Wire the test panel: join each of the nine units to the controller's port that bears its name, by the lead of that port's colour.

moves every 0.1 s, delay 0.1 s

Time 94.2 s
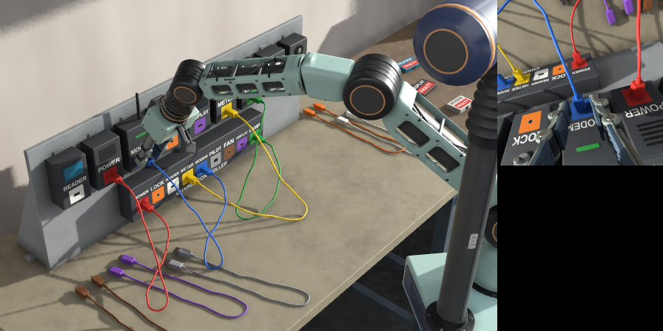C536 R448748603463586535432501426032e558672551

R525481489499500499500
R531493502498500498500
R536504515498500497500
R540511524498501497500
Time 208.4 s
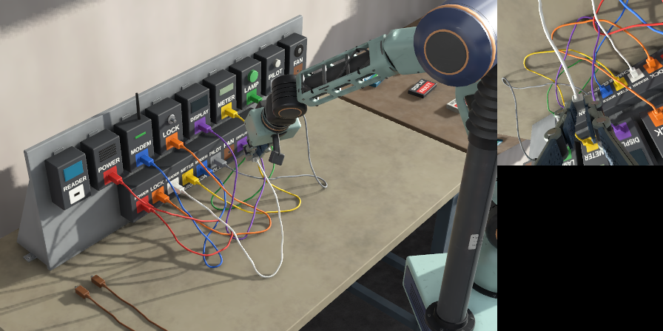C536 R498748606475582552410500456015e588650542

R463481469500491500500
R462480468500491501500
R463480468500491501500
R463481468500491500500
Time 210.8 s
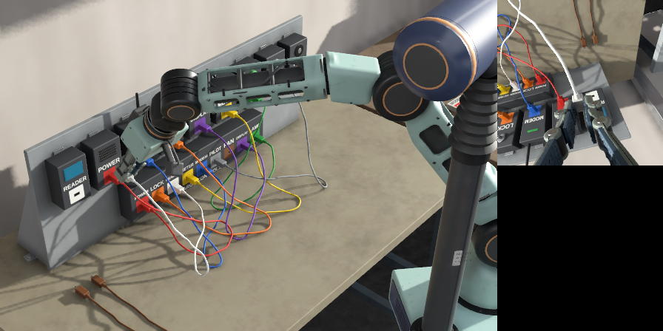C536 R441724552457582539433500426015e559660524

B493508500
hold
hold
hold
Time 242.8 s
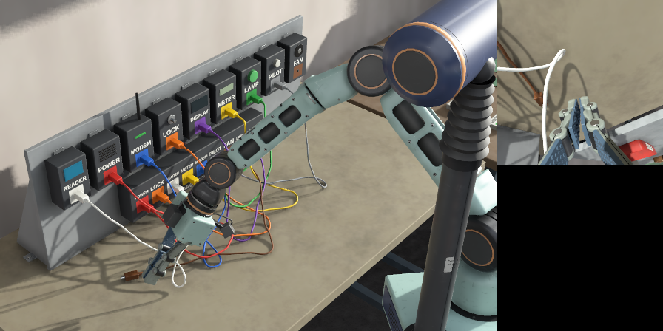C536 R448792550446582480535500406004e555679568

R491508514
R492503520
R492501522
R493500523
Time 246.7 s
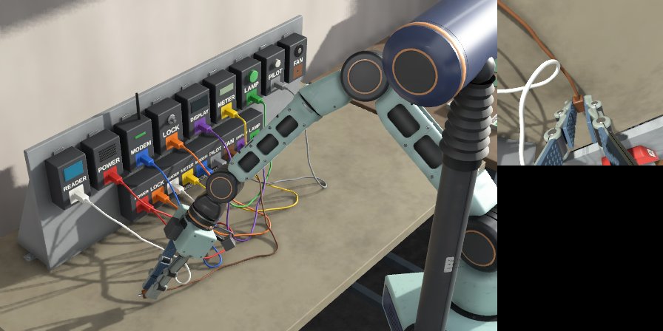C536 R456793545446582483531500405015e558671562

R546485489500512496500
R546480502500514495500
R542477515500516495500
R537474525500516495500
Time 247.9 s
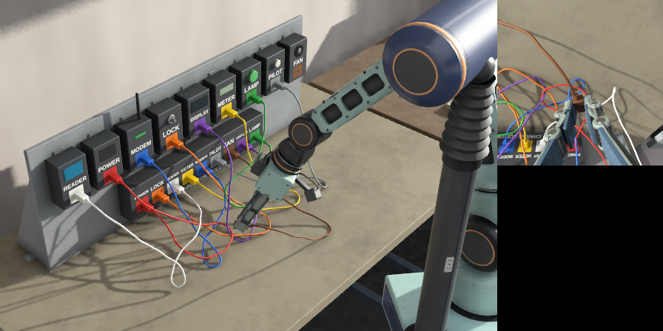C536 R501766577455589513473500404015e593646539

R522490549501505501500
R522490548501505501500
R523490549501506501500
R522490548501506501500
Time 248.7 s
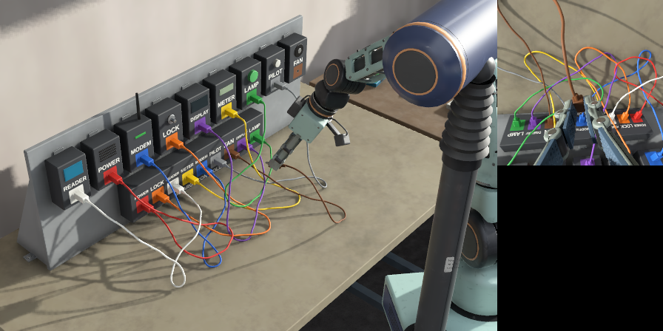C536 R520757620455587521459500409015e599648550

R522490547502506501500
R522490547502506501500
R522490547501506501500
R522491548501505502500
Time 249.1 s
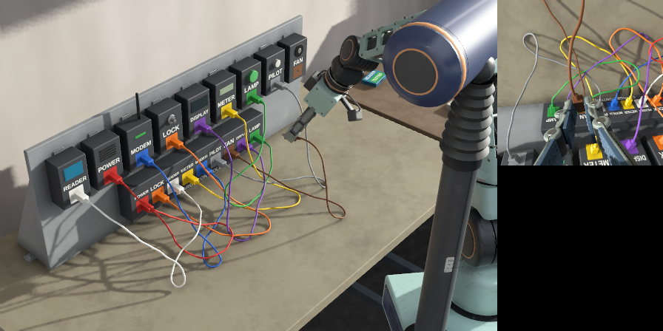C536 R530752643455585527450501414015e601651558

R521491548501505502500
R522490547501506501500
R522490546502506501500
R521490547502506502500
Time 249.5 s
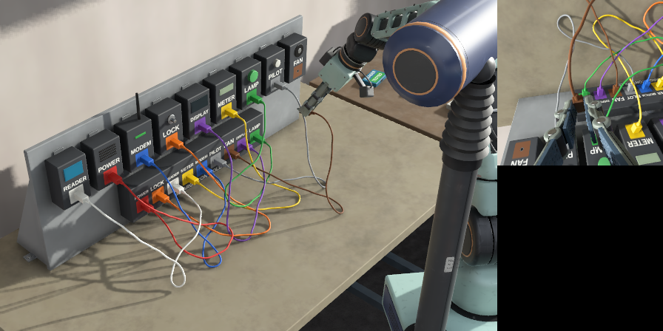C536 R538748662456584530444500417015e602656568

R522490548501505502500
R522490547501505501500
R520491546502506501500e498518523
R512497540502505501500e495519522
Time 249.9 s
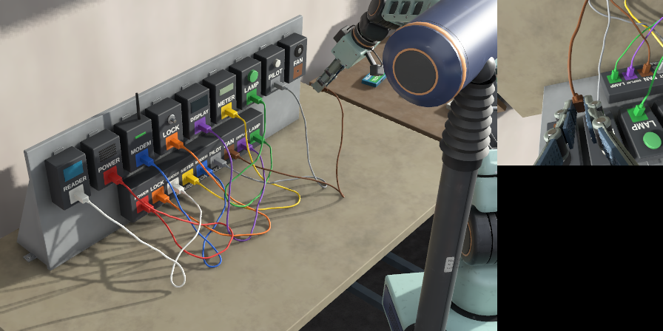C536 R548744686457583535436500423015e603664579

R502505532501504501500
R490512527501503501500
R482516522
R481514517501501500500
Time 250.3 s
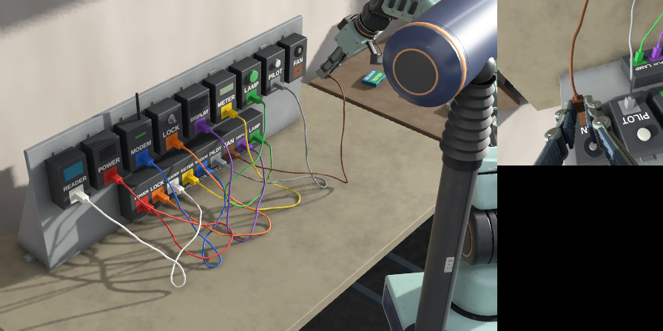C536 R546747697457582537434499425015e599674589

R485508513
R492502507
hold
hold
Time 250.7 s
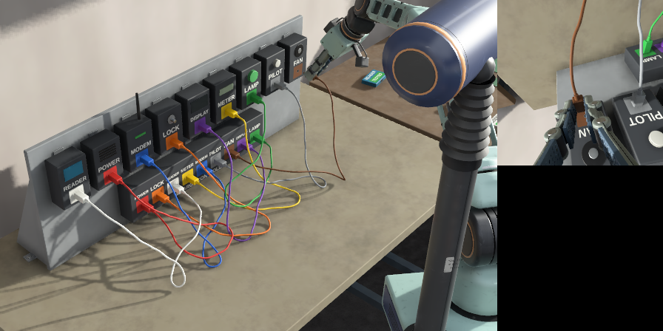C536 R541750702458582538433500426015e596678592

hold
R500501500
R498500501
R496500502
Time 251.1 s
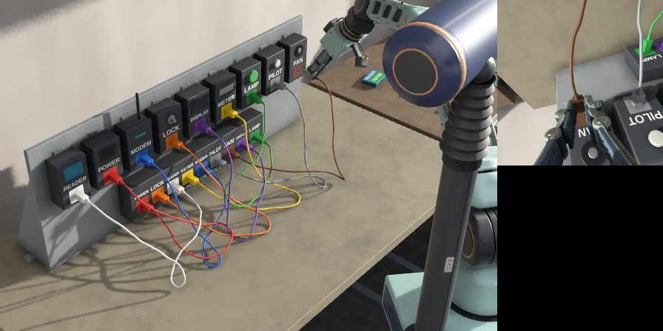C536 R540750702457582538433500426015e595678592

R495500502
R495500503
R495500504
R495500504
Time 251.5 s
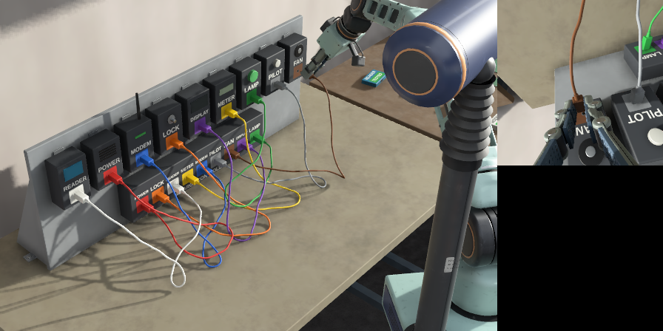C536 R539750703458582538433500426015e594680593

R496500504
R496500504
R496500504
R495499504501500501500
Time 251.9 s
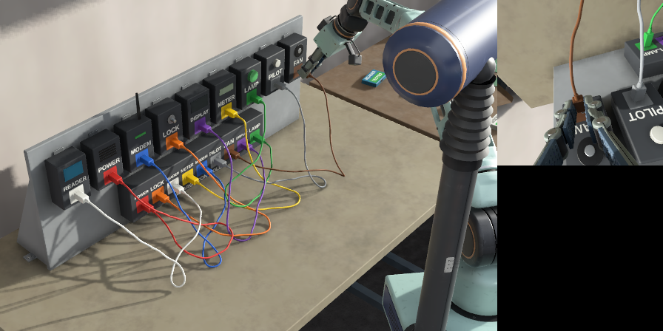C536 R537750704458583538433500426015e593683594

R494500505
R493499506
R492499507
R491500508
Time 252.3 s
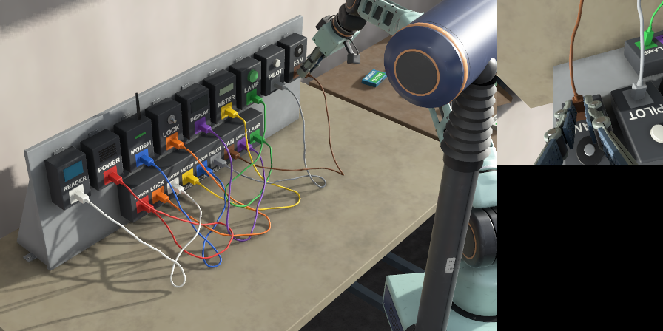C536 R536750705458583537433500426015e592685596

R490500509
R490499508
R489500510
R487500512
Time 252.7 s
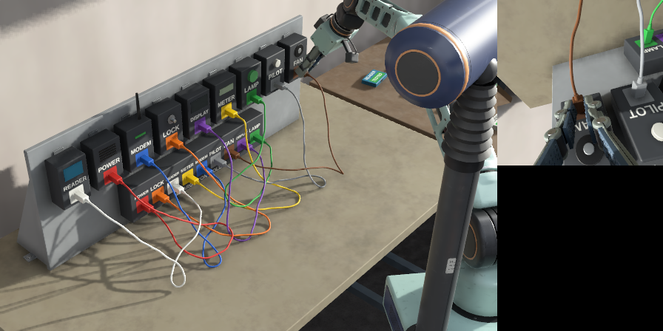C536 R536750706458583537433499426015e591687597

R485500513
R484500515
R498504503500500500500
hold
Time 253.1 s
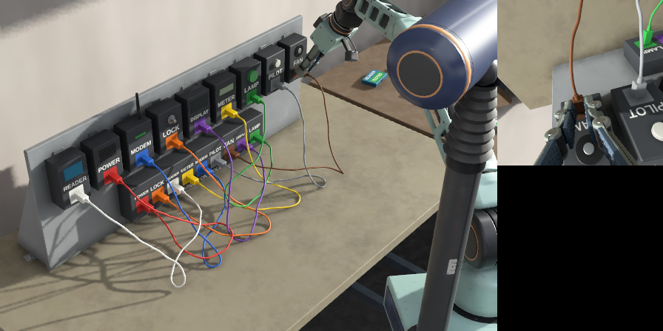C536 R536750706459584536433499425015e590688597

hold
hold
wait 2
R499504501
R501504499
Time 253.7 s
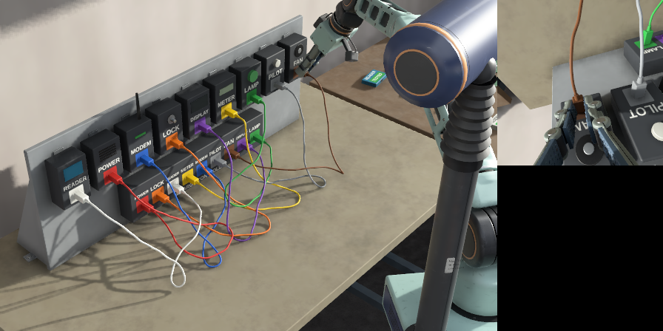C536 R536750706459584536433499425015e591687597

hold
hold
R500500500500500500500
hold
hold
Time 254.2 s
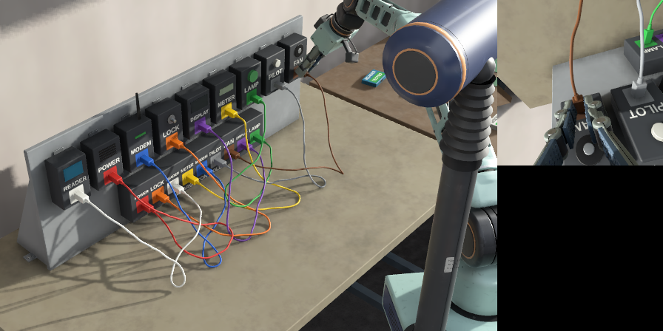C536 R536750706458583537433499426015e591686596

hold
R500500500500500500517
hold
hold
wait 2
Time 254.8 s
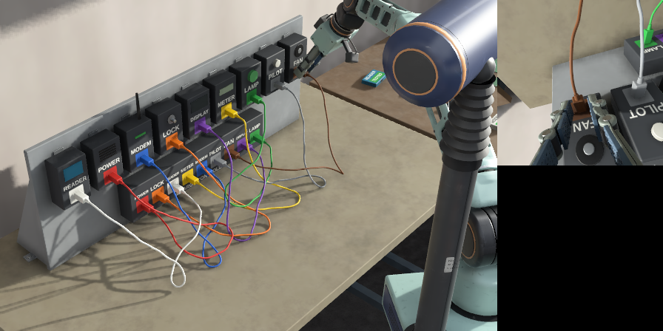C536 R536750705458583537433499426032e591686596

R504496497499500499500
R509491492
R516484486
R522478480
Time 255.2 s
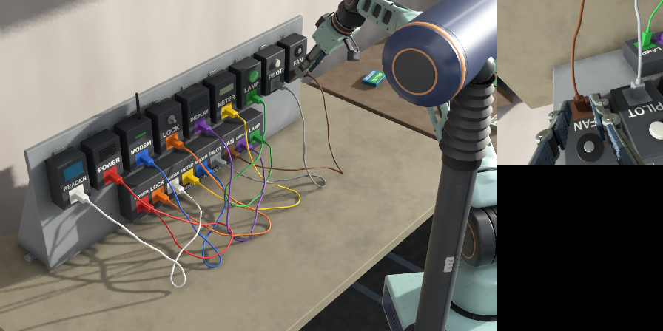C536 R538748703459584536433499426032e594680593

R528478475
R531484471499500500528
R532488470
R533489470
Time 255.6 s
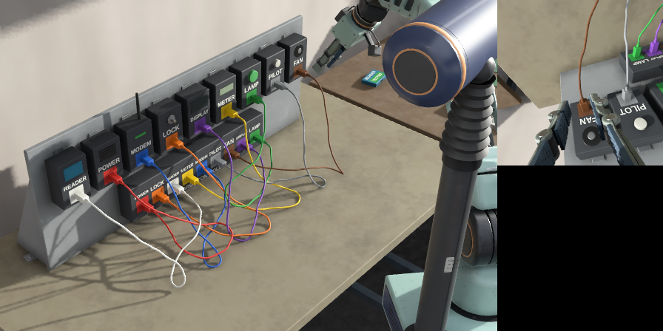C536 R553739691459584536433499426045e602665581

R534490469
R533490468
R531491471
R528492474
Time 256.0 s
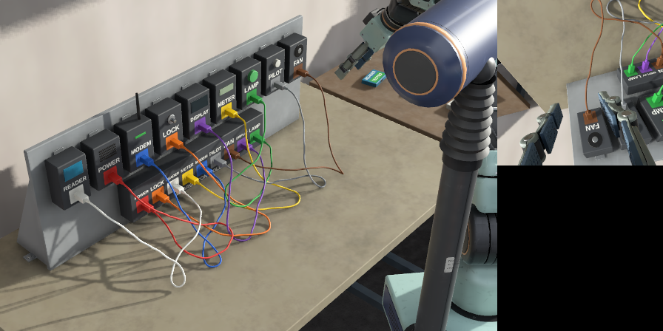C536 R566735679459583537433499426060e610655567

R522494479
R515495486
R507498494
hold
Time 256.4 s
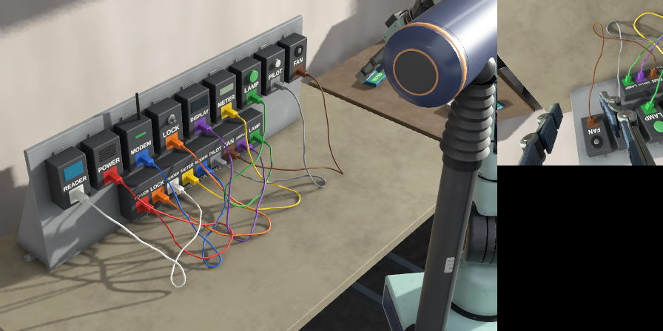C536 R575732671459584536433499426060e612652561

hold
R500500500
hold
hold
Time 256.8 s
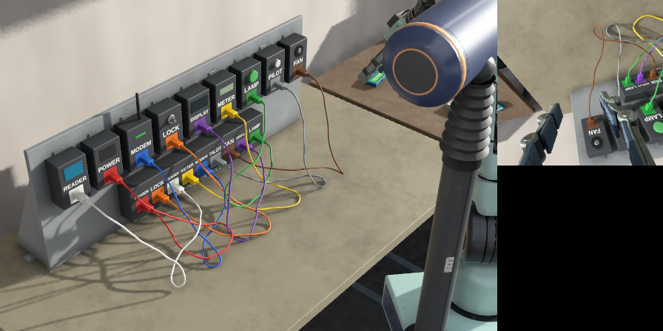C536 R575732671459584536433499426060e612652561

hold
hold
hold
hold
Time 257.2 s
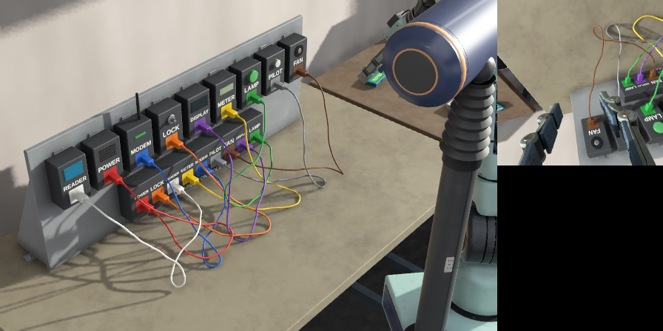C536 R575732671459584536433499426060e612652561

hold
hold
hold
hold
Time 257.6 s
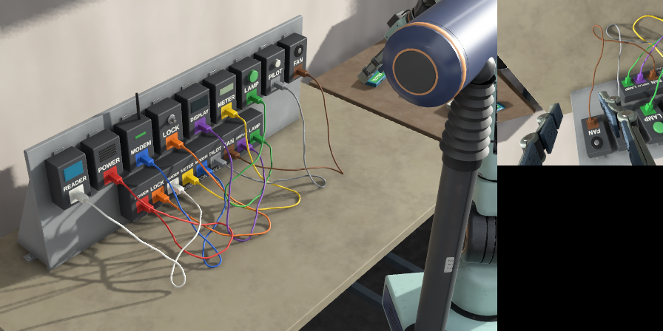C536 R575732671459584536433499426060e612652561

done
